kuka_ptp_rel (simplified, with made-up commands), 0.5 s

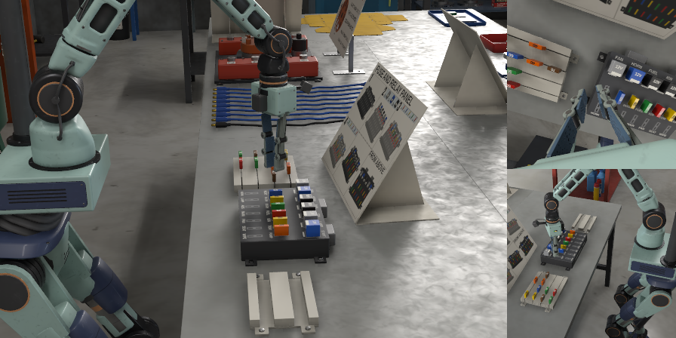R joints -8 30 11 107 -8 44 -12, 483 136 910, -1 0 -100, 58 -82 0, 23. Torso joints 352. Base. Camera 387 -1618 1558, 2 93 -36, 100 -4 -3

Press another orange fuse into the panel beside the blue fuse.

PTP_REL {A1 -2.89, A2 3.88, A3 5.38, A4 -5.11, A5 -4.33, A6 2.16, A7 -11.39}
